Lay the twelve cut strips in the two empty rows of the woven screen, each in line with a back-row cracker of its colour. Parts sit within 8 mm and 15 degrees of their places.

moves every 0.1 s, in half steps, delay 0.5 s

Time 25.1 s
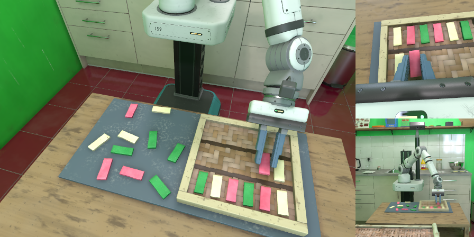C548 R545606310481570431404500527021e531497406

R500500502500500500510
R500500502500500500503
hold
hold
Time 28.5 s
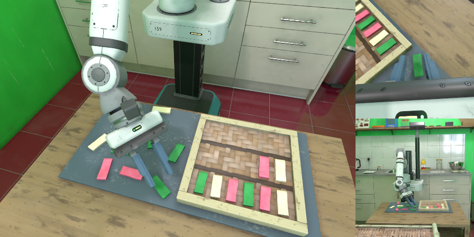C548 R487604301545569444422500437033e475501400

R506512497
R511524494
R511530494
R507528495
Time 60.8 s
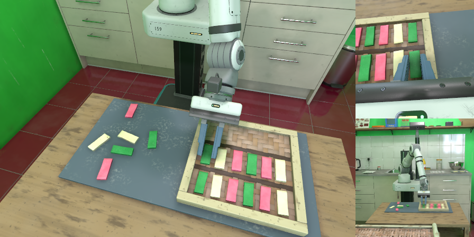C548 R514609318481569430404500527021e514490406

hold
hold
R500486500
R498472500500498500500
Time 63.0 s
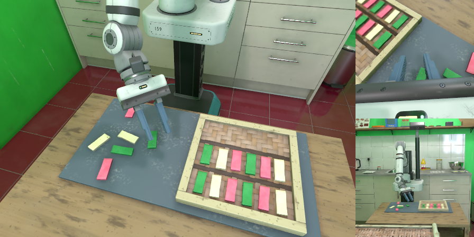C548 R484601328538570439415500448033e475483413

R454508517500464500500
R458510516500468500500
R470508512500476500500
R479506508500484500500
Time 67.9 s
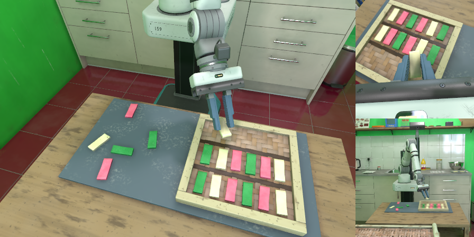C548 R530597328511570429401500484021e510477417

R570512493500532500500
R562512495500528500500
R549510499500522500500
R528508499500514500500
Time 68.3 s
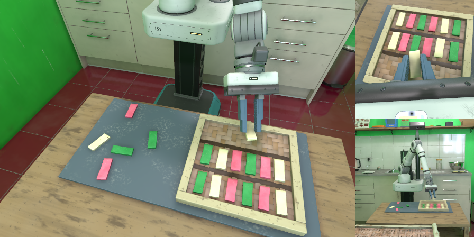C548 R546599327495569428400500507021e525481417

R512504500
hold
hold
hold
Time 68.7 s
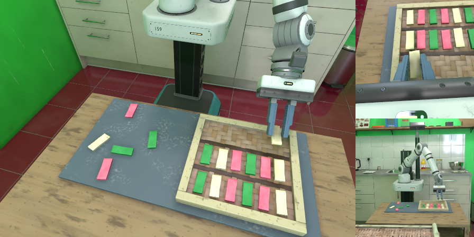C548 R557601326483570430403500524021e537488416

hold
R500512498500502500500
R499524496
R499532496
R498530498
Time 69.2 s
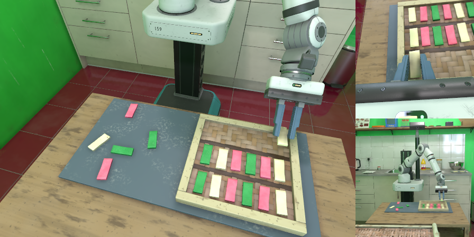C548 R559602326481570431403500526021e538489416

R500520500
R502510500
R500504500
hold
hold
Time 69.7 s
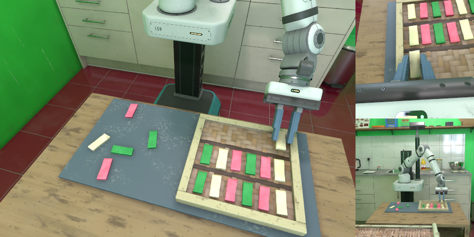C548 R559607325481570431404500527021e540494414

R500500500500500500510
R500500500500500500503
hold
hold
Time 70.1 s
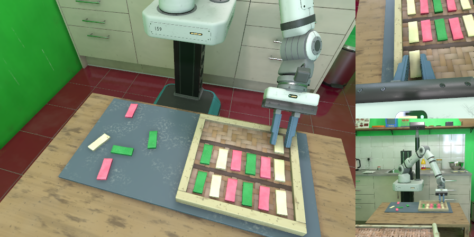C548 R559609325481570431404500527021e540495413

hold
hold
hold
R500486500
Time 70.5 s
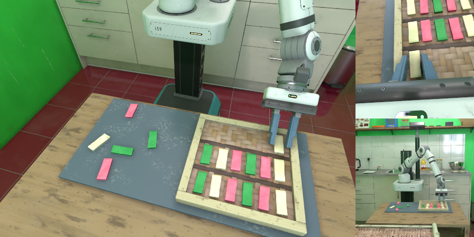C548 R559609325481570431404500527024e540495413

R496472501
R477462508
R455462519502500500509
R426468528502498500500
R407478535
R395488538500498500500
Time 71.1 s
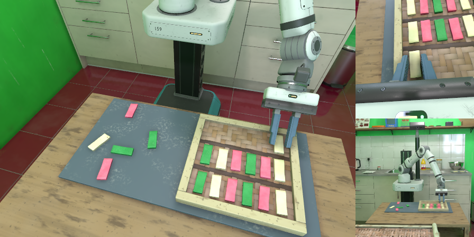C548 R559607325481570431404500527024e539493414

R393492540502498500500
R393496540502496500500
R393498540
R393500540500498500500
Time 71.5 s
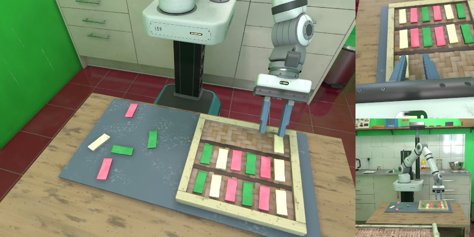C548 R547600329482570431403500526033e530483418

R395502540502498500500
R395504540502496500500
R395506538
R393508538500498500500
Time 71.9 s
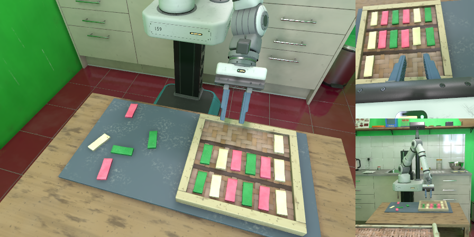C548 R524598338484571431403500523033e517476420

R395508540500498500500
R395510540502496500500
R397512537
R407514533500498500500
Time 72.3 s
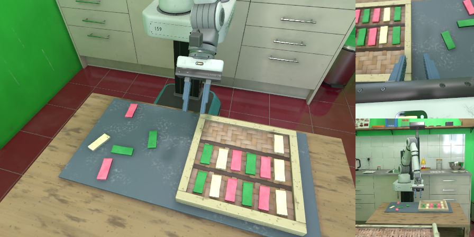C548 R499599347485571431402500521033e503472421

R420516531500498500500
R443514523
R462510513
R483504505
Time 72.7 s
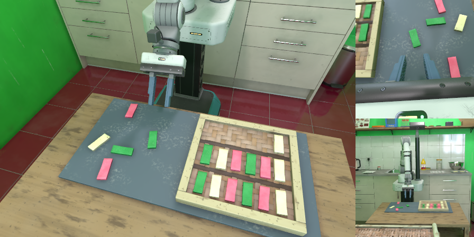C548 R476602355487572431402501519033e487471422

R494500501
hold
hold
R499512496
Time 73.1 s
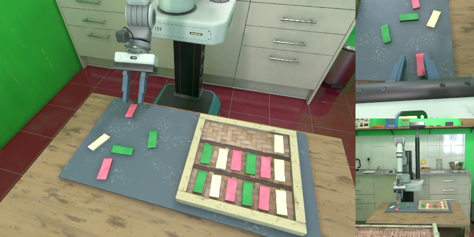C548 R464604360488572431402501518033e477473422

R499524494
R499530494
R499528496
R500520498
R500512498
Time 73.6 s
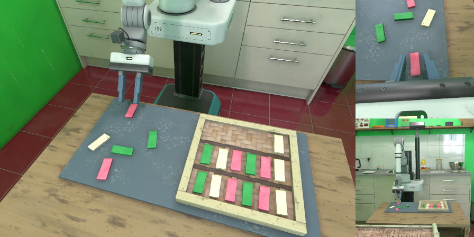C548 R462605360488572431402500518033e476474422

R500504500
hold
R500498502500498500485
hold
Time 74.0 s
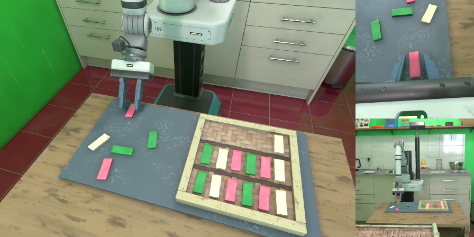C548 R462611358488572431402500518033e474479417

R500500500
hold
hold
hold
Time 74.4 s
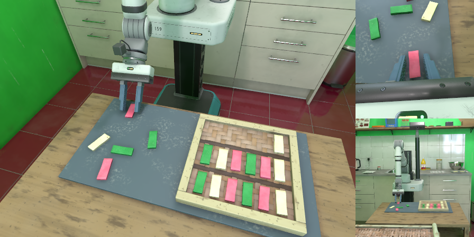C548 R462612359488572431401500517033e474479416

R500500500500500500496
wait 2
R500486500
R502472500
R513458496
R532450488500502500500
R559454479
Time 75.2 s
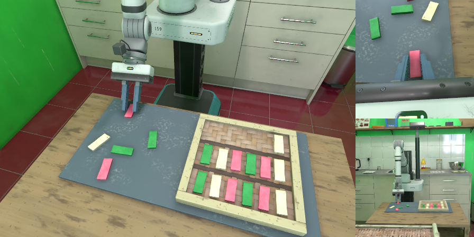C548 R462612359488572431401500517021e474479416

R582462473500502502500
R593472467500504502500
R597480466
R599488463500502500500
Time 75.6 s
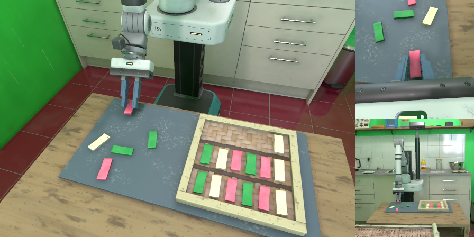C548 R465604357488572431402500518021e479473422

R599492465500502500500
R599496465
R599498465500504498500
R599502464
